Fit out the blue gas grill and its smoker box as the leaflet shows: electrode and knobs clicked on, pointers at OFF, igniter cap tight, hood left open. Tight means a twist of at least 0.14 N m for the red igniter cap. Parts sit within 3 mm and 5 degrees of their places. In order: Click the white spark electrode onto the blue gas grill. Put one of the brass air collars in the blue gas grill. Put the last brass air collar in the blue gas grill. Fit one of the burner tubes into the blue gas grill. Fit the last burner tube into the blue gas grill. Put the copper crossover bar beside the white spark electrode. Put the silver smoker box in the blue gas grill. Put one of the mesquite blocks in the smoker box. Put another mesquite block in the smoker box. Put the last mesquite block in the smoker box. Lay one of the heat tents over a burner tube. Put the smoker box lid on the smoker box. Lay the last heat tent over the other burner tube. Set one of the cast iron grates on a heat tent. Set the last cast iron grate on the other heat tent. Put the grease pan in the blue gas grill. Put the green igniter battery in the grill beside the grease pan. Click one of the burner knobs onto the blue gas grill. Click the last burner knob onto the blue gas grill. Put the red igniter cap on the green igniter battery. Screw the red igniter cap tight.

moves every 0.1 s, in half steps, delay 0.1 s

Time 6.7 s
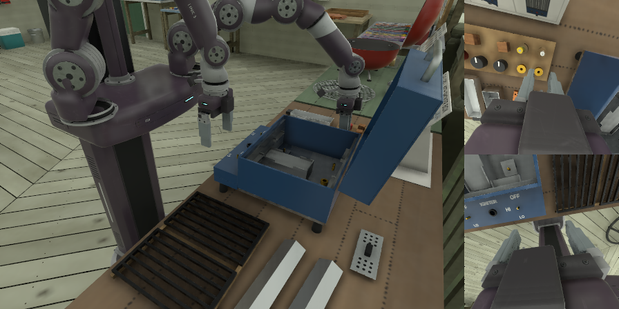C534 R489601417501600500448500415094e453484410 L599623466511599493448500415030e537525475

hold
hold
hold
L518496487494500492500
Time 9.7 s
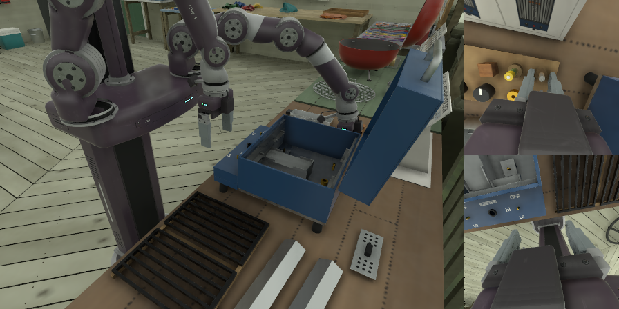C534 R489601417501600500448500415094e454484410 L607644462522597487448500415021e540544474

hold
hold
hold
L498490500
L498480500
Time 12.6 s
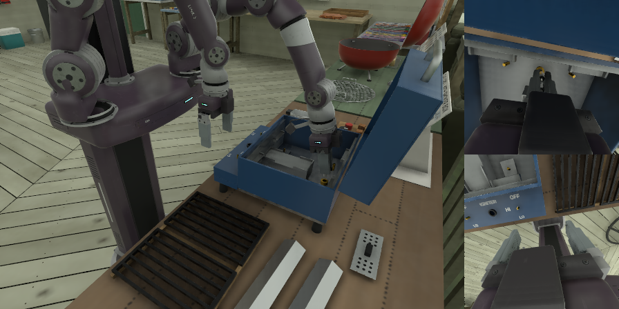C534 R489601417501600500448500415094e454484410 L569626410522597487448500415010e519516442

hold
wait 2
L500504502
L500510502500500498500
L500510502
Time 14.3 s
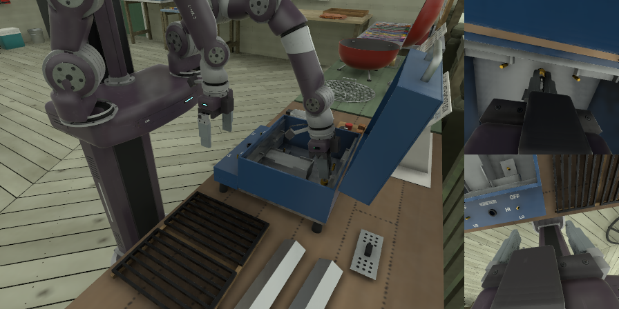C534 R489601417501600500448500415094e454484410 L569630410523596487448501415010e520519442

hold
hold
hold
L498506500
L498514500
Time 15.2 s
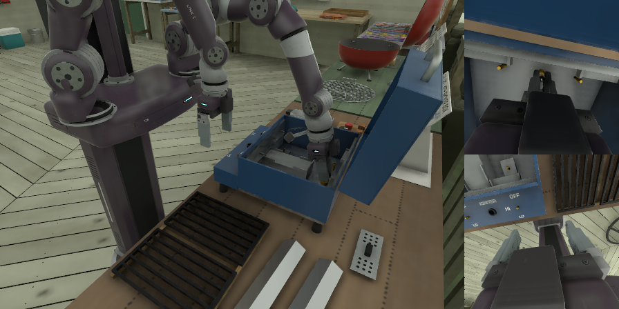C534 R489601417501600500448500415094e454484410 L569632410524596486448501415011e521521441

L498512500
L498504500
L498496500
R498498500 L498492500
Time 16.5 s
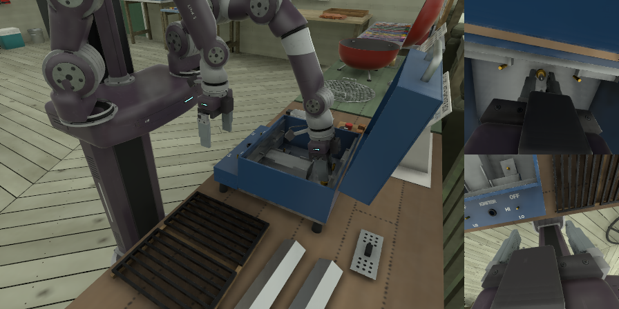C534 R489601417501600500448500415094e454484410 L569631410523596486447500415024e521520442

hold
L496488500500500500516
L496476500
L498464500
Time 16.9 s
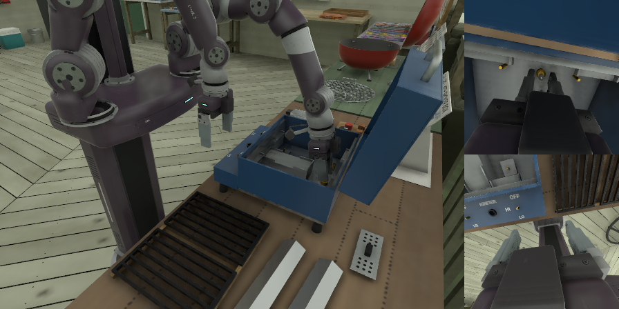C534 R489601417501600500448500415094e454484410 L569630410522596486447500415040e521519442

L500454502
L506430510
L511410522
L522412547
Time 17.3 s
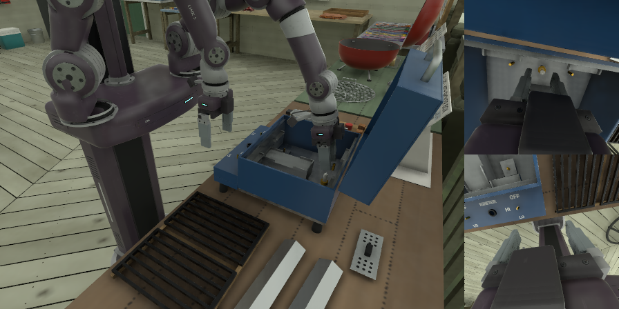C534 R489601417501600500448500415094e454484410 L570617412523596486447500415040e518512444

L534430569
L541454585
L545468596
L545480600
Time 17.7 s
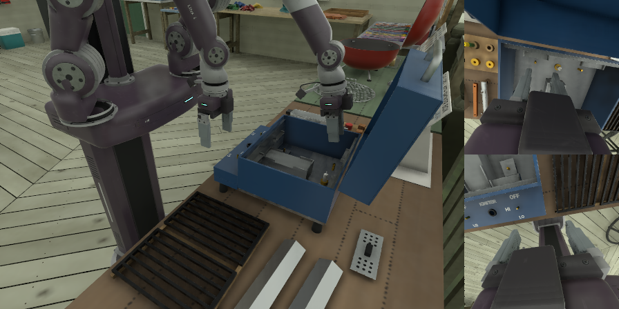C534 R489601417501600500448500415094e454484410 L577604427523596486447500415040e517502455

L541488601
L539496603
L535508603
L533524601
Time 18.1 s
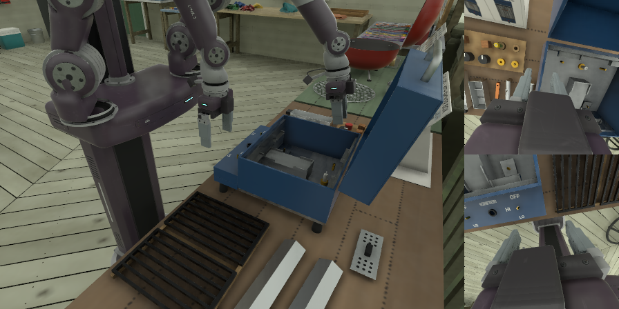C534 R489601417501600500448500415094e454484410 L586603449522596485447499415040e521501467

L531540593
L524564571
L516586549
L509598528
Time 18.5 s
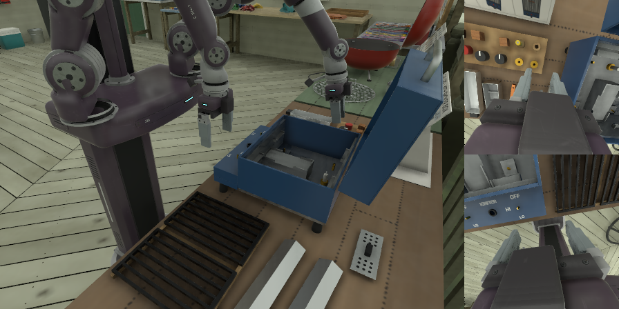C534 R489601417501600500448500415094e454484410 L592614467522597485447499415040e528508477

L503598516502498498500
L500580508
L498558504
L498538500
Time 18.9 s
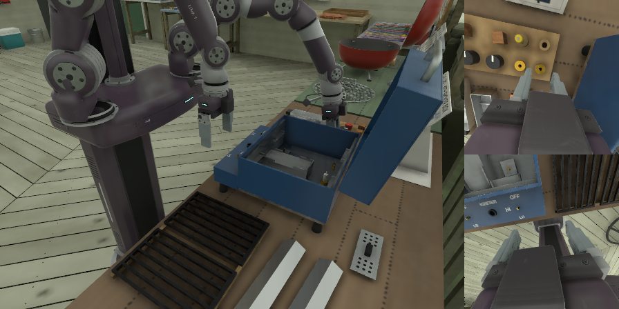C534 R489601417501600500448500415094e454484410 L593633470522597486447500415040e535523479

L498526500
hold
L498502500
hold
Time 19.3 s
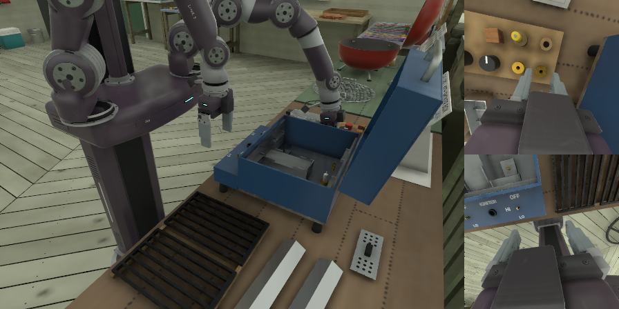C534 R489601417501600500448500415094e454484410 L593638470522597486448500415040e536528479

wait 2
L496510498500500500504
L496524498
L498532500
L498532500
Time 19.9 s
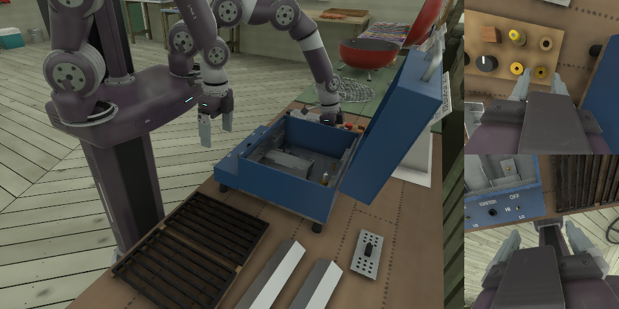C534 R489601417501600500448500415094e454484410 L593640470522597486448500415044e537531479

L498526500
L496518500
L498508500
hold
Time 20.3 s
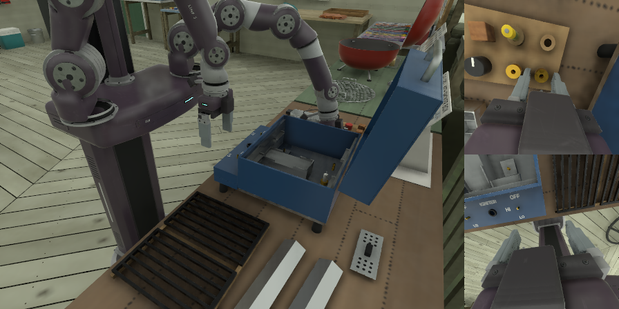C534 R489601417501600500448500415094e454484410 L593647470522597486447500415044e538536479

hold
hold
hold
L496498500500500500460
L496498500500500500460
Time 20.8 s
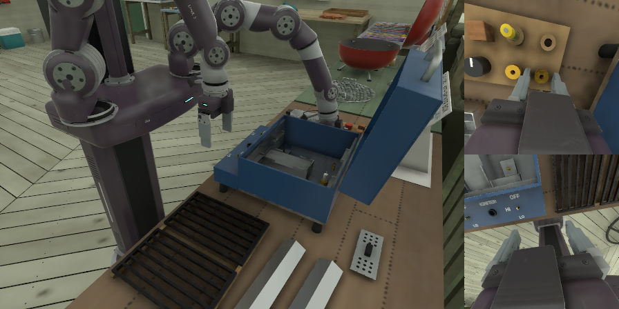C534 R489601417501600500448500415094e454484410 L593647470522597486448500415044e538537479

L498498500500500500460
L498498498500500500490
L498498498500500500490
L498498498500500500490
hold
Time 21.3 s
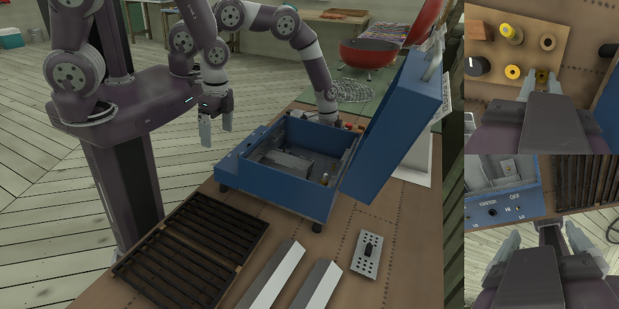C534 R489601417501600500448500415094e454484410 L593647470522597487448500415027e538537479

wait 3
L498482500
L498462500
Re498500500 L494434496e494442498
L490410490
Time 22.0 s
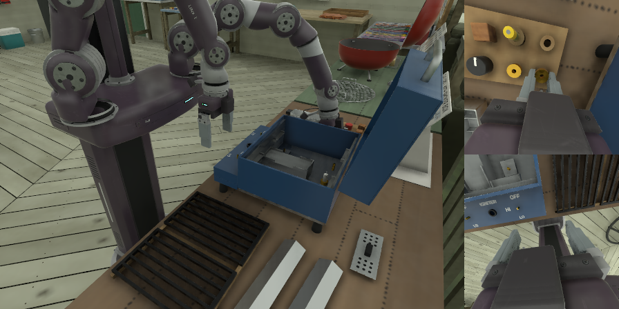C534 R489601417501600500448500415094e454484410 L593644470522597487448500415027e537534479

L490394486
L489390484
L483392475
L475396463
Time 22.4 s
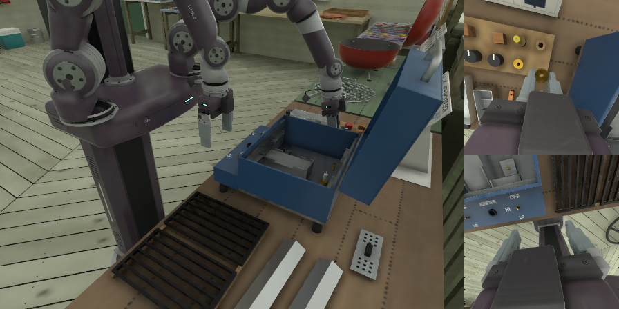C534 R489601417501600500448500415094e454485410 L592623468523596487448501415027e532516478

L464412445
L454430428
L447452414
L443468408
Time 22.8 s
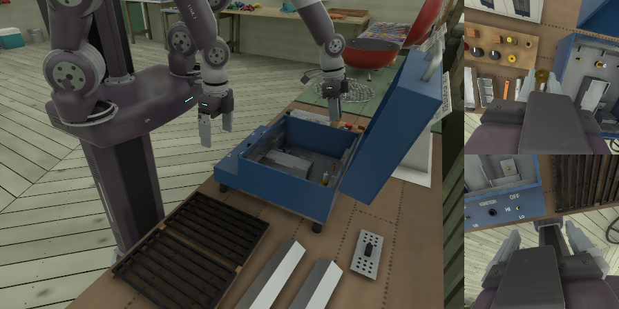C534 R489601417501600500448500415094e454485410 L585605456523597487448501415027e522501472

L441486404
L443498400
L445508398
L449516398
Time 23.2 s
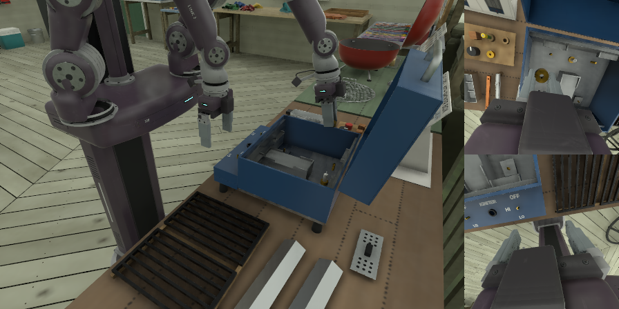C534 R489601417501600500448500415094e454485410 L574601436522597487448501415027e515496461

L451522398
L451524398
L453528398
L457532403
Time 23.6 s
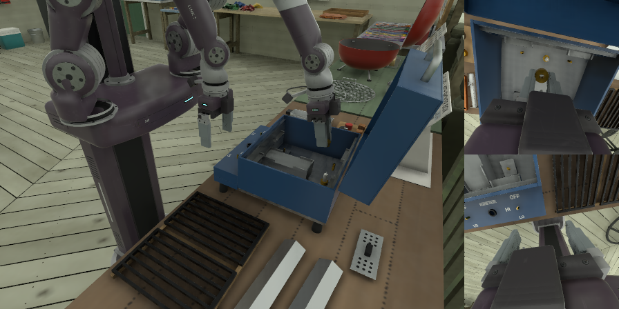C534 R489601417501600500448500415094e454485410 L564606414522597487448501415027e511500448

L471550415
L484566431
L496564454
L501552474
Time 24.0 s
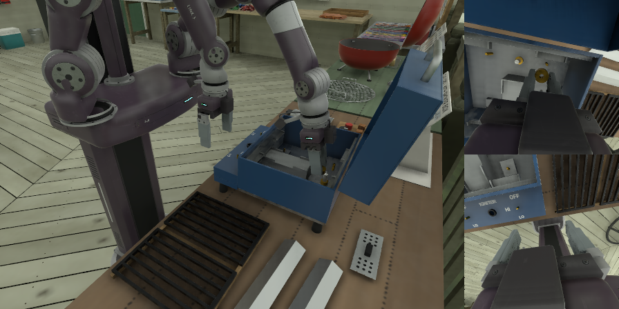C534 R489601417501600500448500415094e454485410 L558617396522597488448501415027e511510436

L502538490
L500526498
hold
hold
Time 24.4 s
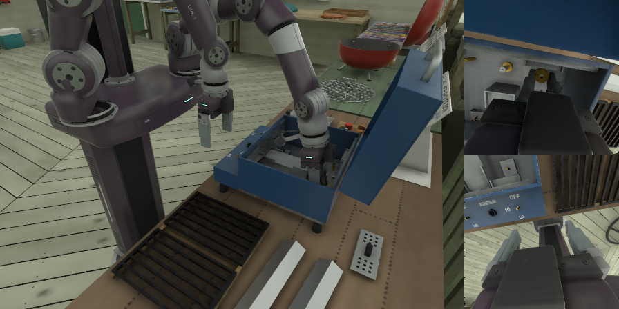C534 R489601417501600500448500415094e453485410 L559626393522597487448500415027e513518432

hold
L498500502
hold
hold
hold
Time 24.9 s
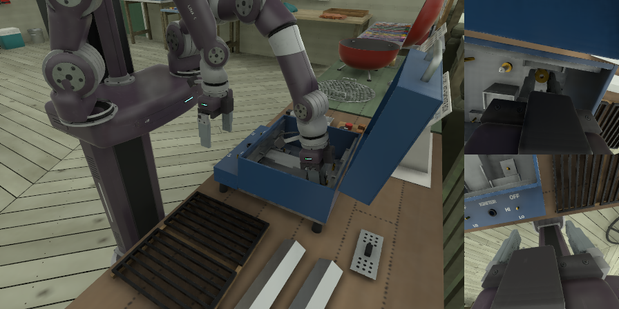C534 R489601417501600500448500415094e454485410 L559626393522597487448500415027e513518432

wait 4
L500506502
L500514502
L500510502500500498500
L500500500
hold
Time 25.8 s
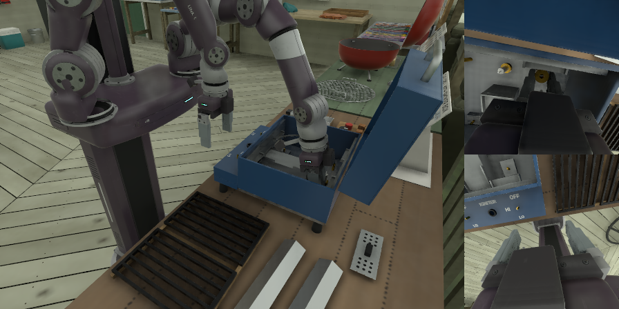C534 R489601417501600500448500415094e454485410 L559629393522597487448501415027e513520432

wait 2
L498498500
L498500500
L498506500498500500500
L498510500
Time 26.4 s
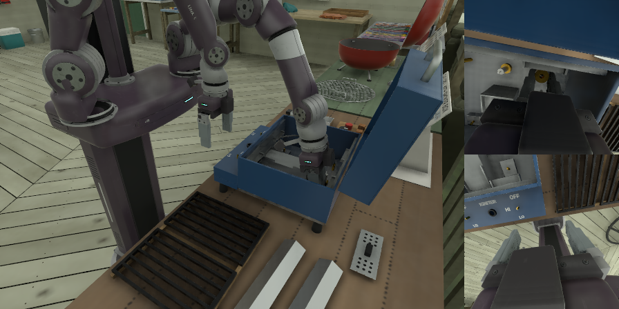C534 R489601417501600500448500415094e454485410 L559629393523596487448501415027e513520432

hold
hold
hold
L498512500
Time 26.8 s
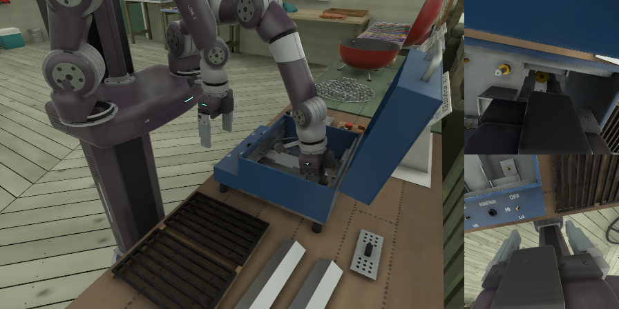C534 R489601417501600500448500415094e454485410 L559630393523596486448500415027e514521432

L498524500
L498524500
L498516500
L498508500
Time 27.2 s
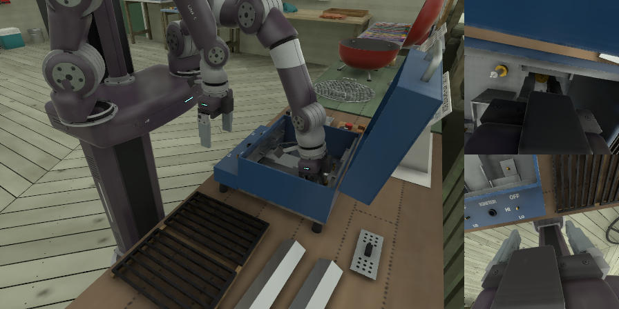C534 R489601417501600500448500415094e454485410 L559634393522596486448500415027e514525431

hold
hold
hold
L498498502500500500513
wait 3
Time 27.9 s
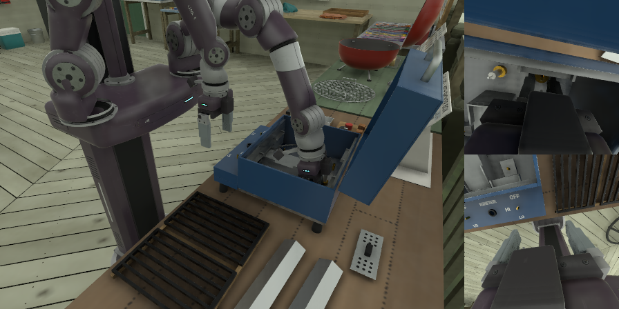C534 R489601417501600500448500415094e454485410 L559636393523596486448500415027e515525431

hold
hold
hold
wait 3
L498480500500500500504
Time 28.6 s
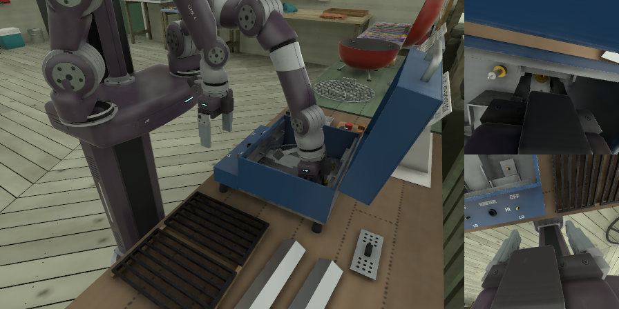C534 R489601417501600500448500415094e454485410 L559636393523596486448500415040e515525431

L500456502
L505430516
L513416536
L522416557
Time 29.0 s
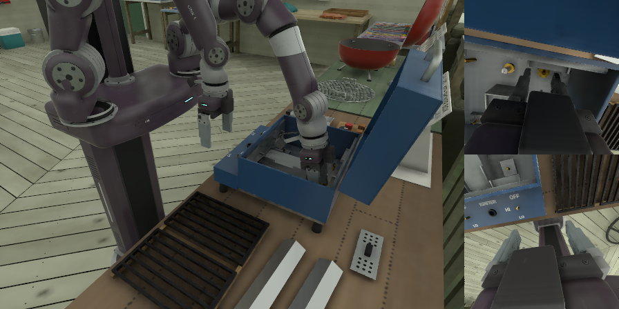C534 R489601417501600500448500415094e454485410 L560625395523596486448500415044e514519433

L532426573
L539444585502502500500
L545460594
L547468598
